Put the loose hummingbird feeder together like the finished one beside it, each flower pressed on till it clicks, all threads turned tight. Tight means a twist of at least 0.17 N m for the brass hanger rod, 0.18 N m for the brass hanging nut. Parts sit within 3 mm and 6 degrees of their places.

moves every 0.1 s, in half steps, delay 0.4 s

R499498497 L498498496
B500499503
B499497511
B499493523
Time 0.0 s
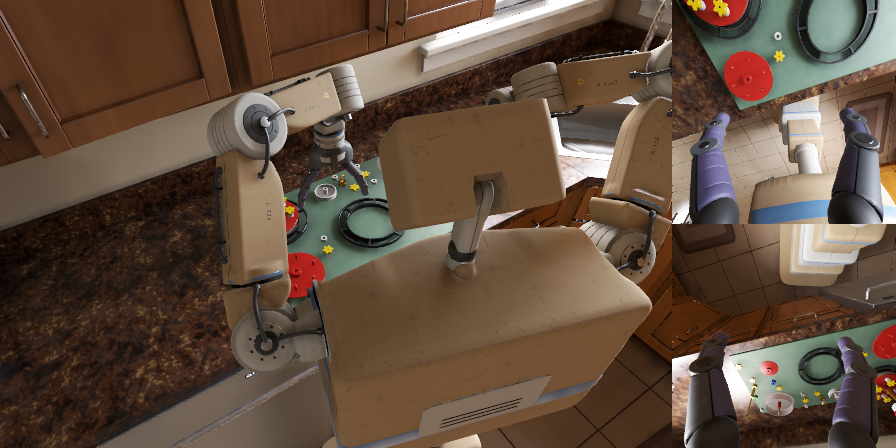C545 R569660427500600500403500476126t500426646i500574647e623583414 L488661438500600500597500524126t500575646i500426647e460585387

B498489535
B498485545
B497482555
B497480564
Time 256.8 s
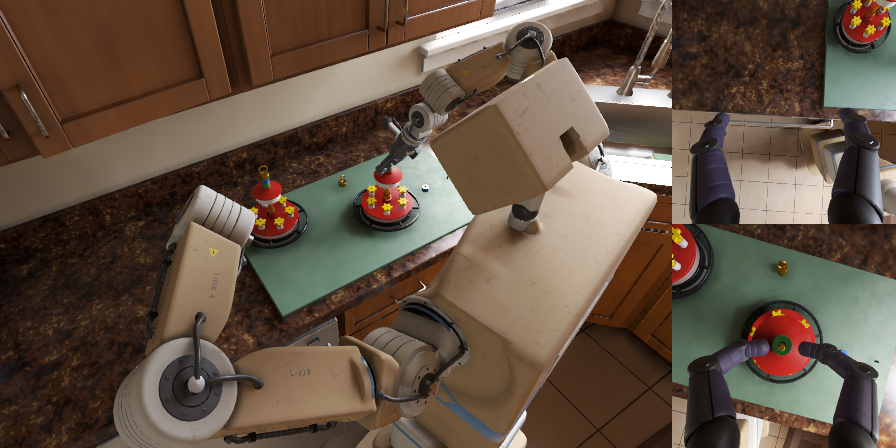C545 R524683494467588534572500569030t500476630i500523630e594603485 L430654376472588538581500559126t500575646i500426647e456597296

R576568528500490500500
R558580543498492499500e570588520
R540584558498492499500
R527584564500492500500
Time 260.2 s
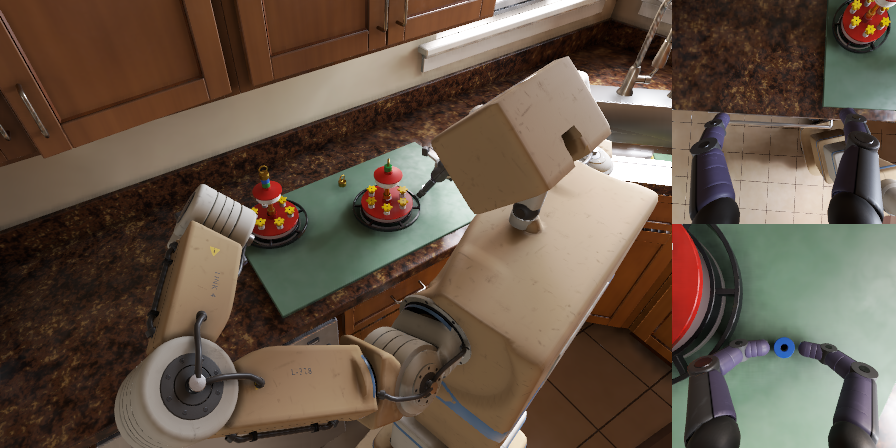C545 R555724516462588527559500581030t500476630i500523631e630635492 L430654376472588538581500559126t500575646i500426647e456597296

hold
Ri500495500
Rt500503500i500495500
Ri500495500
Rt500502500i500495500
Rt500499499i500498499
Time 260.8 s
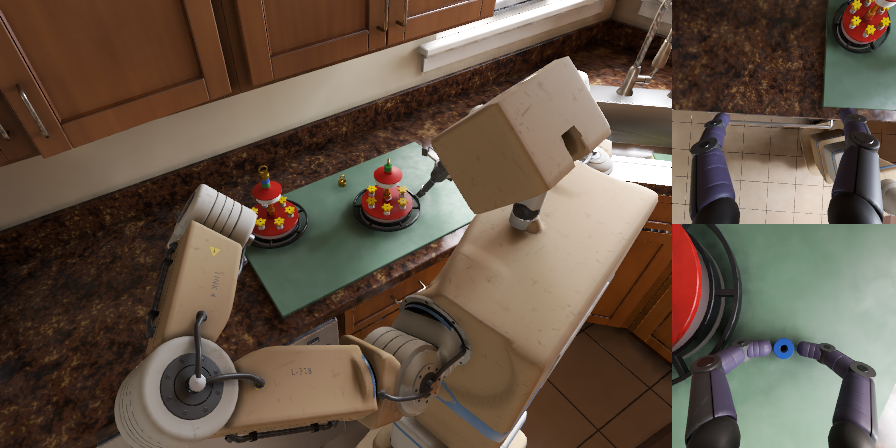C545 R555724516462588527559500581022t500480630i500519631e630635492 L430654376472588538581500559126t500575646i500426647e456597296

Rt500502498i500495497
Rt500504497i500492495
Rt500505497
Rt500506497i500492496
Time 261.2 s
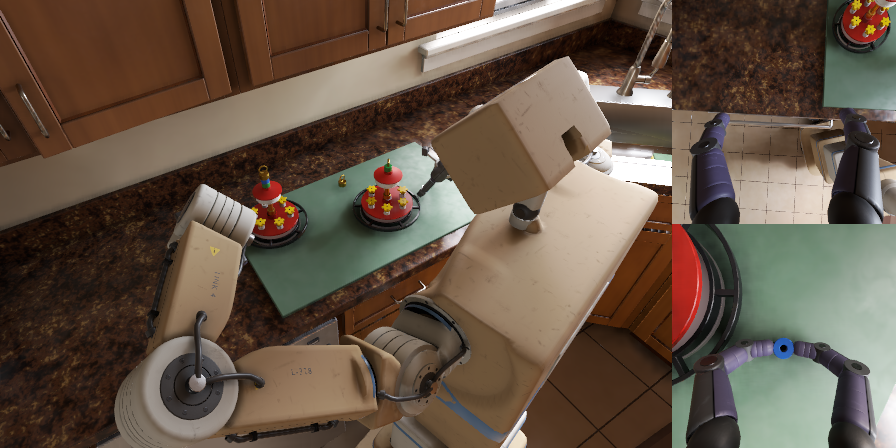C545 R555724516462588527559500581018t500482631i500516631e630635492 L430654376472588538581500559126t500575646i500426647e456597296

Ri500492497
Rt500506498
hold
hold
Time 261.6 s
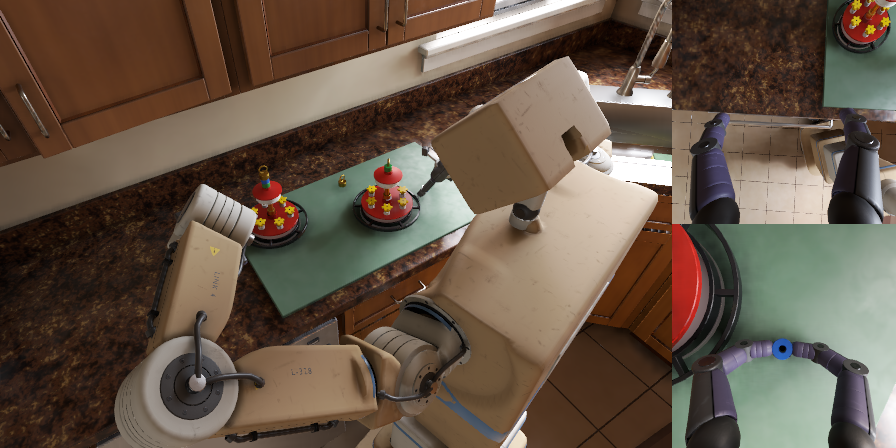C545 R555724516462588527559500581016t500482629i500514629e630635492 L430654376472588538581500559126t500575646i500426647e456597296

R502470497
R497440494
R486412488
R475402479e481452501
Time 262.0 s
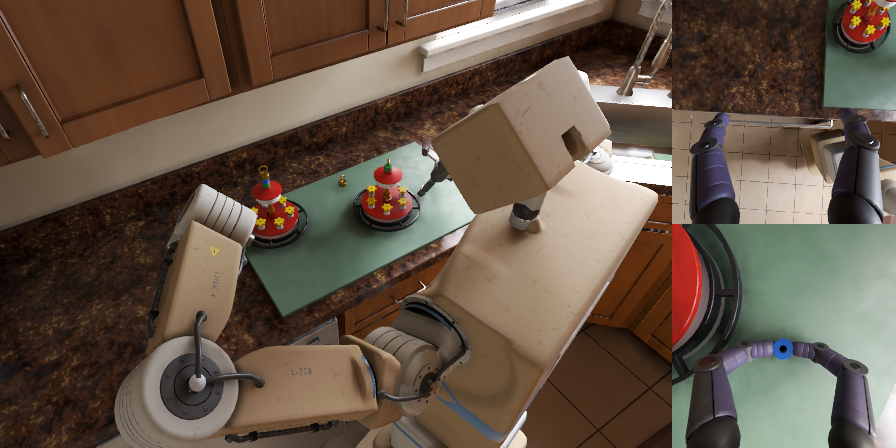C545 R555724516462588527559500581016t500482629i500515630e630635492 L430654376472588538581500559126t500575646i500426647e456597296

R464396470
R458398464
R451400460
R450404459
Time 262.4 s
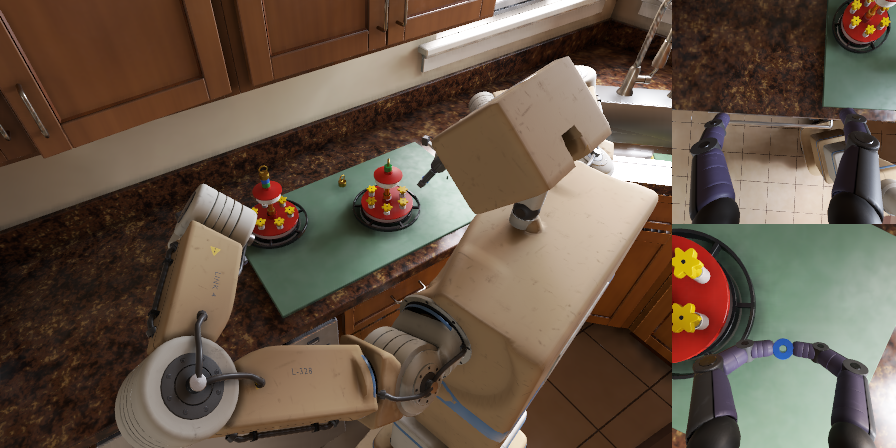C545 R553712514462588528559500581016t500482630i500515630e631631491 L431654376472588538581500559126t500575646i500426647e456597296

R448408458
R449410457
R447412456e438434480
R449428457e441436475
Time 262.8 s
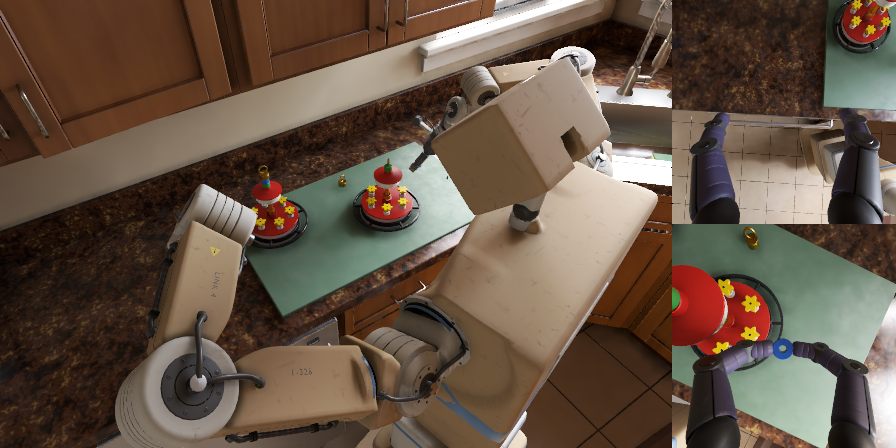C545 R544692507462588528559500581016t500482630i500515630e625620491 L430654376472588538581500559126t500575646i500426647e456597296

R458466464e450452478
R471500474e462480490
R486512488e479496497
Re491502499
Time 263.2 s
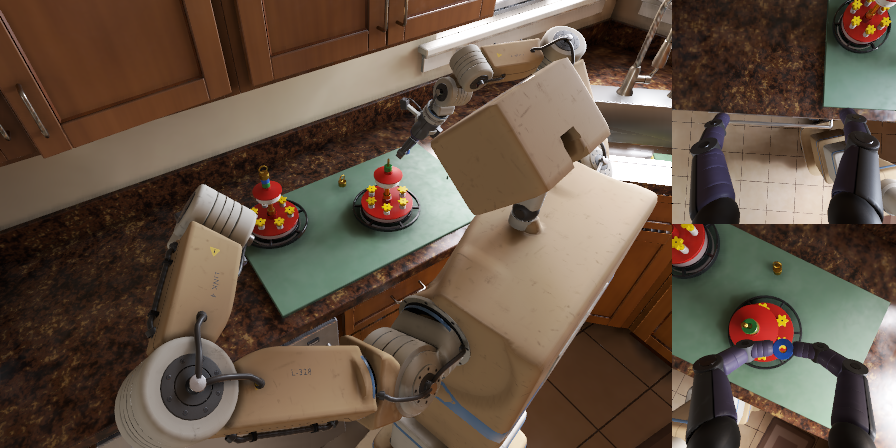C545 R534674499462588527559500581016t500482630i500515630e614608489 L430654376472588538581500559126t500575646i500426647e456597296

hold
hold
hold
hold
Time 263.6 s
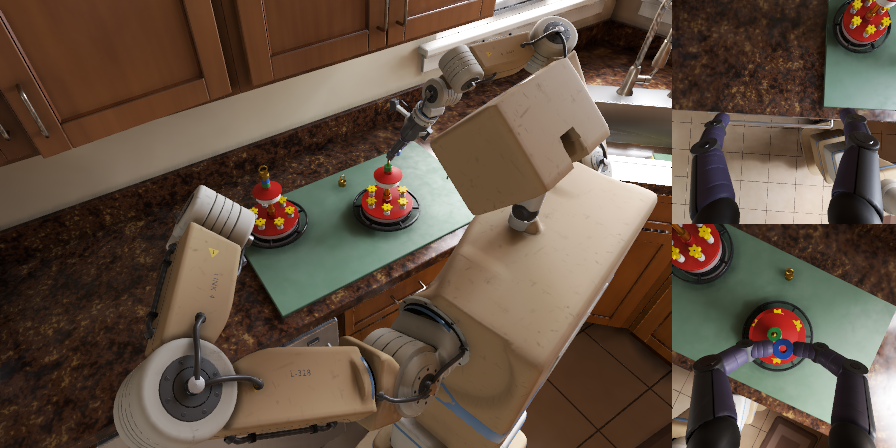C545 R528674494462589527559500581016t500482630i500515630e606602486 L430654376472588538581500559126t500575646i500426647e456598296

R503498499
R504498500
hold
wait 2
R481502496
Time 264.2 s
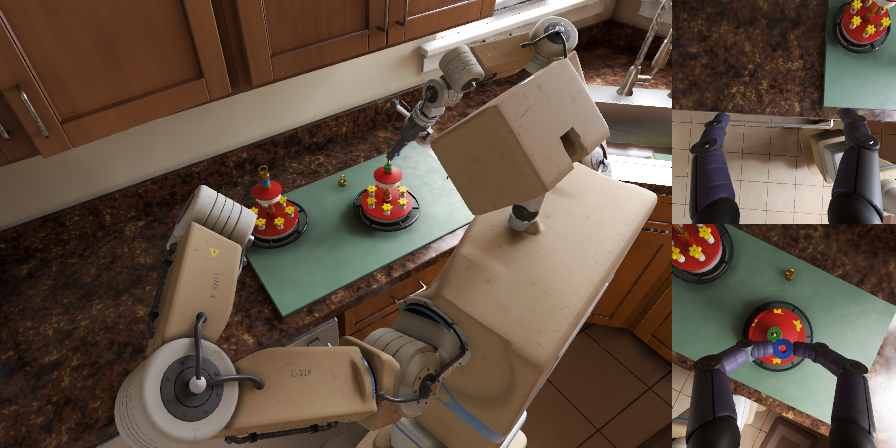C545 R528673494462588527559500581016t500482630i500515630e606602486 L430654376472588538581500559126t500575646i500426647e456598296

R464506495
R468510495
R488510497
R501512498
